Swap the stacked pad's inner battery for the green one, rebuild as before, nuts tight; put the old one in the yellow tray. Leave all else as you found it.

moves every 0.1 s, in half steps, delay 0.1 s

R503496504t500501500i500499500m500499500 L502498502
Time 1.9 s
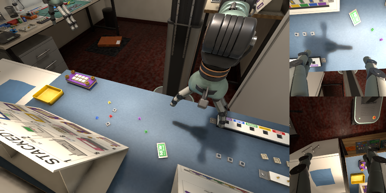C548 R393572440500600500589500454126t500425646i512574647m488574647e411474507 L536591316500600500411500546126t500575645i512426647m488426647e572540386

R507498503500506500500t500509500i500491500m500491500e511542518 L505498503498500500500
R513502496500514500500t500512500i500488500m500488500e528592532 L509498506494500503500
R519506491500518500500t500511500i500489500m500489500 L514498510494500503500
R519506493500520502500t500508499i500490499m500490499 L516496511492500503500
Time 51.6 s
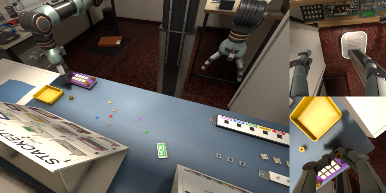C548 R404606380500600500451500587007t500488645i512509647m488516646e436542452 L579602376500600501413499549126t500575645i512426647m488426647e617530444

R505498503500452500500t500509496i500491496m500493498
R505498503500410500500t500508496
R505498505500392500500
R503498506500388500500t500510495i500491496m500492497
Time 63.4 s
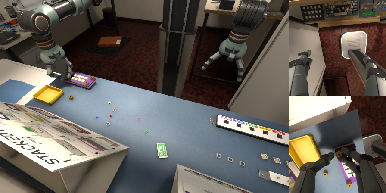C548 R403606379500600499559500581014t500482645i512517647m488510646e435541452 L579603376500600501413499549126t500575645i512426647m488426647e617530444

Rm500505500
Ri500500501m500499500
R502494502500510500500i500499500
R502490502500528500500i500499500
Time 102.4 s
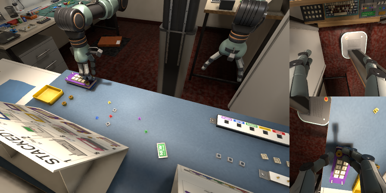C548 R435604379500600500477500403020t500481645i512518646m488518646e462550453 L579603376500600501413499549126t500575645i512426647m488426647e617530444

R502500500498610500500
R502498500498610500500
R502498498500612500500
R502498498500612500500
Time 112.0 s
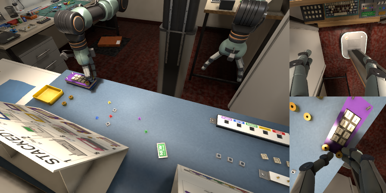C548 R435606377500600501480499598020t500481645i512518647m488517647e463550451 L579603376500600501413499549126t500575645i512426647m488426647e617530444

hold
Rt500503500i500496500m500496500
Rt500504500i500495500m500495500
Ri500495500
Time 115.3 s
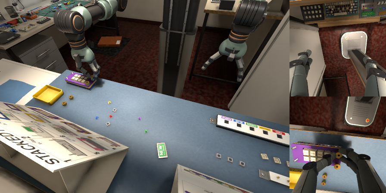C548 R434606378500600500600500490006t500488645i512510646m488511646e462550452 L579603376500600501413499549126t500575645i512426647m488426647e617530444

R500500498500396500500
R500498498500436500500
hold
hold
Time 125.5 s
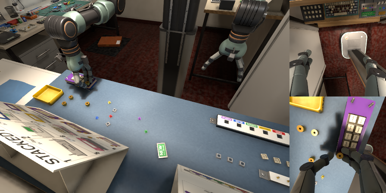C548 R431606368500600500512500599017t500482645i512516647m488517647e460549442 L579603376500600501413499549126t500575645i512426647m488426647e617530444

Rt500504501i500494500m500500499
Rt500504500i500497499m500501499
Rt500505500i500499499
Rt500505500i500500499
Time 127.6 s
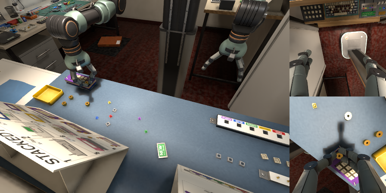C548 R432606369500600500417500445006t500489645i512510646m488514646e461550443 L579603376500600501413499549126t500575645i512426647m488426647e617530444

R496496503500386500500
R496498503498388500500
R496498503498388500500
R496496501500388500500
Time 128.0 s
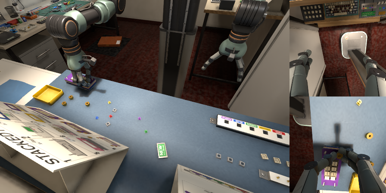C548 R431606370500600500488500401005t500490645i512510646m488514646e460550444 L579603376500600501413499549126t500575645i512426647m488426647e617530444

R498498498500388500500
R498498498500388500500
R500496498500386500500t500512494i500490496m500491496
R499498496500386500500t500513494m500490496
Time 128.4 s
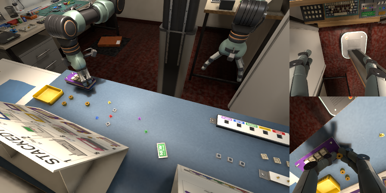C548 R430606370500600500566500425005t500489645i512509646m488514646e459549444 L579602376500600501413499549126t500575645i512426647m488426647e617530444

R501498496500386500500
R502496498500386502500
R504496497500394500500
R504498497500432500500
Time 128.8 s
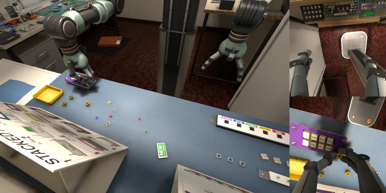C548 R430606369500600500600500501005t500489645i512509646m488514646e459549443 L579602376500600501413499549126t500575645i512426647m488426647e617530444

hold
hold
hold
Rt500511496i500492497m500493498
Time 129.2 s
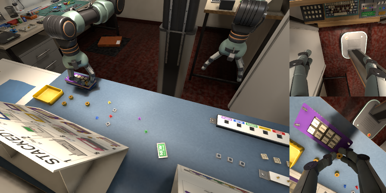C548 R430606369500600500595500531005t500489645i512509646m488514646e459549442 L579602376500600501413499549126t500575645i512426647m488426647e617530444

R502496500t500504499i500497499m500498499
Rt500499500i500501500m500501500
Rt500498500i500502500m500502500
Rt500497500i500503500m500503500
Rt500496500i500504500m500504500
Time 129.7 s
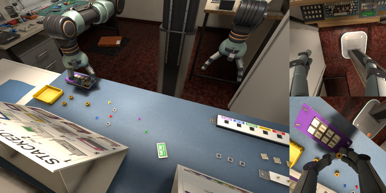C548 R430606368500600500595500531010t500487646i512512647m488516646e459549442 L579603376500600501413499549126t500575645i512426647m488426647e617530444

Rt500495499i500507499m500504500
Rm500501500
Rt500497500i500504500
Ri500501500
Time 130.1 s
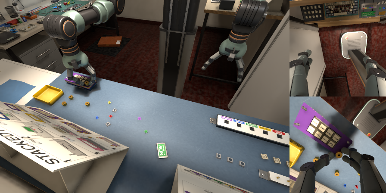C548 R430606368500600500595500531019t500482645i512518646m488519646e459549442 L579603376500600501413499549126t500575645i512426647m488426647e617530444

hold
R500494502500510500500
R500490502500528500500
R501490504500562500500
R501494506500592500500
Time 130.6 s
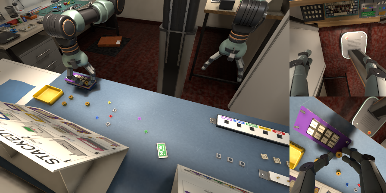C548 R430605368500600500598500521020t500481645i512518646m488518646e459549442 L579603376500600501413499549126t500575645i512426647m488426647e617530444

R501496506500608500500
R501498504500610500500
R501498504500612500500
R503498504500610500500
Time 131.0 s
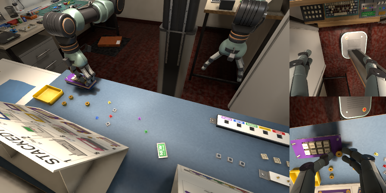C548 R430604369500600500585500448020t500481645i512518646m488518646e459549443 L579603376500600501413499549126t500575645i512426647m488426647e617530444

R503500504500610500500
R505500503500612500500
R504498501500610500500
R504498501500612500500
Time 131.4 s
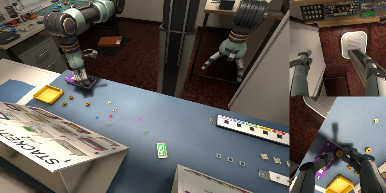C548 R431604370500600500518500402020t500481645i512518646m488518646e459549443 L579603376500600501413499549126t500575645i512426647m488426647e617530444

R504498499500608500500
R504498499500612500500
R502498500500612500500
R502500500498610500500
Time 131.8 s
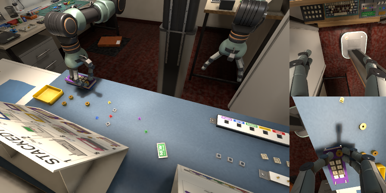C548 R431604369500600500438500421020t500481645i512518646m488518646e460550443 L579603376500600501413499549126t500575645i512426647m488426647e617530444

R502500498498610500500
R502498498500610500500
R502498498500610500500
R500498498500612500500
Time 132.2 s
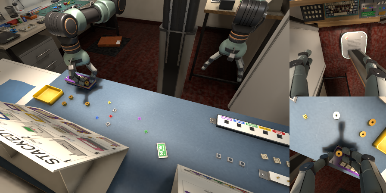C548 R432604369500600500400500493020t500481645i512518646m488518646e460550443 L579603376500600501413499549126t500575645i512426647m488426647e617530444

R500498498500612500500
R498498498500612500500
R498500500500612500500
R496500501500612500500
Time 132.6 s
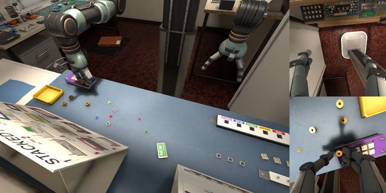C548 R432604368500600500428500570020t500481645i512518646m488518646e460550442 L579603376500600501413499549126t500575645i512426647m488426647e617530444

R496500501500612500500
R498502500500606500500
R500506500500564500500
R500508500
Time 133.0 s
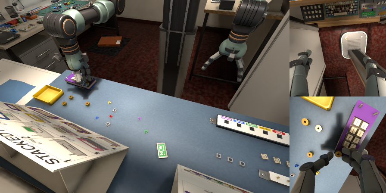C548 R431605368500600500503500600020t500481645i512518646m488518646e460549442 L579603376500600501413499549126t500575645i512426647m488426647e617530444

hold
R500500500498500500500
hold
hold
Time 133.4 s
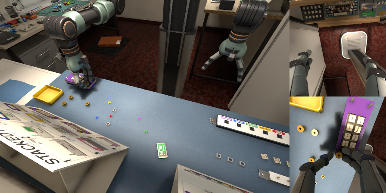C548 R431606368500600500512500599020t500481645i512518646m488518646e460549442 L579603376500600501413499549126t500575645i512426647m488426647e617530444

Rt500504500i500496500m500497500
Rt500505500m500496500
Rt500505500i500496500
Rt500505500i500495500m500496500
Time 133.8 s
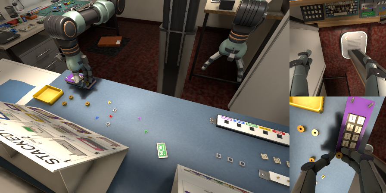C548 R431606368500600500512500599014t500484645i512515646m488516646e460549442 L579603376500600501413499549126t500575645i512426647m488426647e617530444

Rt500505500m500496500
Rt500501500i500495500m500501500
Rt500504498i500498499m500498499
Rt500509495i500494497m500493497
R502498502500492500500t500511495i500493497m500491497
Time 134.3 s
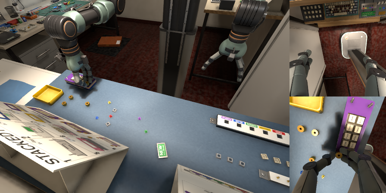C548 R431606368500600500512500599010t500487646i512513647m488515646e460549442 L579603376500600501413499549126t500575645i512426647m488426647e617530444

R502498502500452500500i500493497m500492497
R505498503500410500500
R505498503500390500500
R505498503500386500500t500511495i500493497m500492497
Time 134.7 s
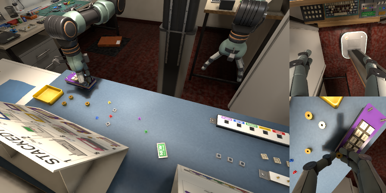C548 R431606368500600500467500594008t500488645i512512646m488513646e460550442 L579603376500600501413499549126t500575645i512426647m488426647e617530444

R503498504500388500500t500512495i500492497m500491497
R503498506500384500500t500513495m500490497
R501496506500384500500t500514494i500491496m500489496
R501498506498386500500i500490496
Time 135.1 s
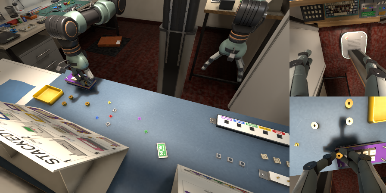C548 R432606368500600500407500537007t500488645i512511646m488513646e461550442 L579603376500600501413499549126t500575645i512426647m488426647e617530444

R499498506498386500500
R499496506500386500500
R497498507500388500500
R497498505500388500500
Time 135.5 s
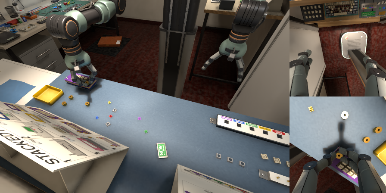C548 R432606369500600500411500454006t500488645i512511646m488513646e461550443 L579603376500600501413499549126t500575645i512426647m488426647e617530444

R497498505500388502500
R494498503498386500500
R494496503500386500500
R494498501500384500500
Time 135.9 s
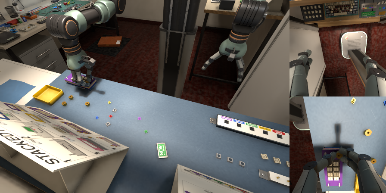C548 R431606370500600500477500403006t500489645i512511646m488513646e460550444 L579603376500600501413499549126t500575645i512426647m488426647e617530444

R496498499500388500500
R496496499500386500500
R496498499500386500500
R498498498500386500500
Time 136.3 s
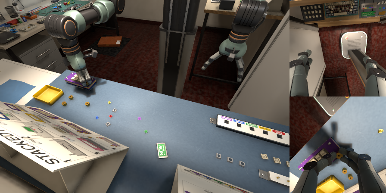C548 R430606369500600500558500419006t500489645i512511646m488513646e459549443 L579603376500600501413499549126t500575645i512426647m488426647e617530444

R498496498498386500500
R500498498498386500500
R500498498500386500500
R502496498500392500500
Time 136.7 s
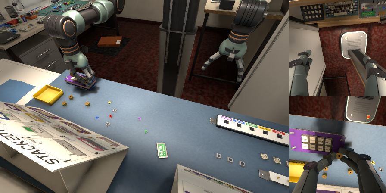C548 R430606369500600500600500490006t500489645i512510646m488513646e459549443 L579602376500600501413499549126t500575645i512426647m488426647e617530444

R502498500500432500500
R502498500500476500500
hold
Rt500511495i500493497m500491497
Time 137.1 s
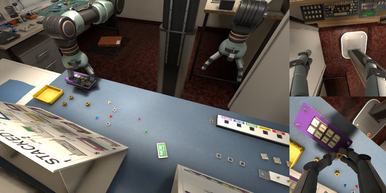C548 R430606368500600500595500531006t500489645i512510646m488513646e459549442 L579602376500600501413499549126t500575645i512426647m488426647e617530444

Rt500509496i500495498m500493498
Rt500505497i500498499m500496498
R502496502t500498499i500503500m500501499
Rt500493500i500506501m500504500
Rt500493501i500507501m500505501
Rt500494501i500506501
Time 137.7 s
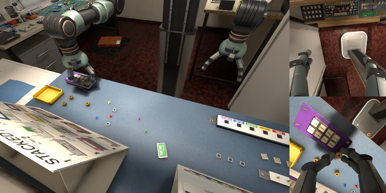C548 R430606368500600500595500531014t500484645i512515646m488515646e459549442 L579603376500600501413499549126t500575645i512426647m488426647e617530444

Rt500498500i500503500
R500494502500510500500i500501500
R500490502500528500500
R498492502500560500500
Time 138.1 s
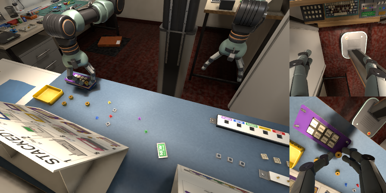C548 R430605368500600500597500524020t500481645i512518647m488518647e459549442 L579603376500600501413499549126t500575645i512426647m488426647e617530444

R499494504500592500500
R501496506500608500500
R503498506500610500500
R503498504500612500500
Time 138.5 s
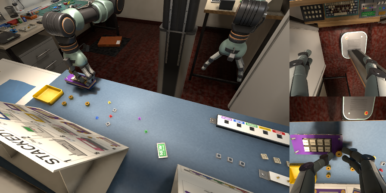C548 R430604369500600500590500457020t500481645i512518647m488518647e458549443 L579603376500600501413499549126t500575645i512426647m488426647e617530444

R503498504500612500500
R503500504500614500500
R505500503500612500500
R504498501500612500500
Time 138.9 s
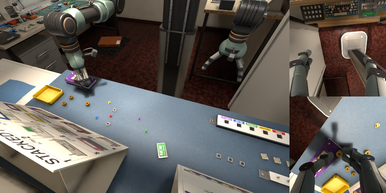C548 R431604370500600500528500404020t500481645i512518647m488518647e459549444 L579603376500600501413499549126t500575645i512426647m488426647e617530444

R504498499500610500500
R504498499500612498500
R504498499500612498500
R502498500500612500500
